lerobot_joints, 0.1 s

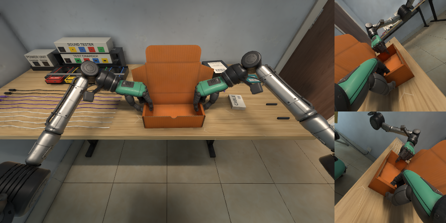R joints 67 38 -41 83 96 -84 -57, 564 -127 840, 0 13 -99, 1 99 13, 0, tips 15 37 123, 16 57 125, 7 45 62, -10 43 56, -22 42 51. L joints 55 25 -23 85 87 -88 -57, 562 83 840, 1 -32 -95, -3 95 -32, 5, tips 16 -34 123, 15 -64 125, 7 -45 62, -10 -43 56, -22 -42 51. Torso joints 155. Base. Head 0 31. Camera 195 0 1196, 71 0 -71, 0 -100 0
{"right_j1.pos": 67.4, "right_j2.pos": 37.5, "right_j3.pos": -41.4, "right_j4.pos": 83.2, "right_j5.pos": 96.0, "right_j6.pos": -84.4, "right_j7.pos": -57.2, "right_grip.pos": 0, "right_thumb_x.pos": 14.9, "right_thumb_y.pos": 36.6, "right_thumb_z.pos": 123.1, "right_index_x.pos": 16.1, "right_index_y.pos": 56.6, "right_index_z.pos": 124.6, "right_middle_x.pos": 6.9, "right_middle_y.pos": 45.0, "right_middle_z.pos": 62.4, "right_ring_x.pos": -10.3, "right_ring_y.pos": 42.8, "right_ring_z.pos": 55.9, "right_little_x.pos": -22.2, "right_little_y.pos": 41.5, "right_little_z.pos": 50.7, "left_j1.pos": 55.2, "left_j2.pos": 24.9, "left_j3.pos": -23.0, "left_j4.pos": 84.6, "left_j5.pos": 87.0, "left_j6.pos": -87.5, "left_j7.pos": -57.5, "left_grip.pos": 5, "left_thumb_x.pos": 16.1, "left_thumb_y.pos": -33.9, "left_thumb_z.pos": 123.2, "left_index_x.pos": 15.1, "left_index_y.pos": -63.6, "left_index_z.pos": 125.5, "left_middle_x.pos": 6.5, "left_middle_y.pos": -44.7, "left_middle_z.pos": 62.3, "left_ring_x.pos": -10.0, "left_ring_y.pos": -42.8, "left_ring_z.pos": 56.3, "left_little_x.pos": -22.2, "left_little_y.pos": -41.5, "left_little_z.pos": 50.8, "t1.pos": 155.0, "forward.pos": 0.0, "left.pos": 0.0, "turn_left.pos": 0.0, "pan.pos": 0.1, "tilt.pos": 31.0}

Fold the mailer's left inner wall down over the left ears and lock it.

{"right_j1.pos": 67.3, "right_j2.pos": 37.4, "right_j3.pos": -41.5, "right_j4.pos": 82.9, "right_j5.pos": 95.9, "right_j6.pos": -84.3, "right_j7.pos": -57.4, "right_grip.pos": 0, "right_thumb_x.pos": 16.1, "right_thumb_y.pos": 45.3, "right_thumb_z.pos": 120.3, "right_index_x.pos": 17.1, "right_index_y.pos": 48.7, "right_index_z.pos": 121.4, "right_middle_x.pos": 6.8, "right_middle_y.pos": 44.8, "right_middle_z.pos": 63.0, "right_ring_x.pos": -10.7, "right_ring_y.pos": 43.1, "right_ring_z.pos": 56.6, "right_little_x.pos": -21.5, "right_little_y.pos": 41.5, "right_little_z.pos": 51.5, "left_j1.pos": 52.6, "left_j2.pos": 24.3, "left_j3.pos": -20.2, "left_j4.pos": 83.4, "left_j5.pos": 90.4, "left_j6.pos": -86.3, "left_j7.pos": -60.8, "left_grip.pos": 0, "left_thumb_x.pos": 15.7, "left_thumb_y.pos": -41.9, "left_thumb_z.pos": 120.8, "left_index_x.pos": 17.1, "left_index_y.pos": -52.7, "left_index_z.pos": 122.4, "left_middle_x.pos": 6.5, "left_middle_y.pos": -44.8, "left_middle_z.pos": 62.6, "left_ring_x.pos": -10.2, "left_ring_y.pos": -42.8, "left_ring_z.pos": 57.1, "left_little_x.pos": -21.6, "left_little_y.pos": -41.6, "left_little_z.pos": 51.5, "t1.pos": 155.0, "forward.pos": 0.0, "left.pos": 0.1, "turn_left.pos": 0.0, "pan.pos": 0.1, "tilt.pos": 31.0}
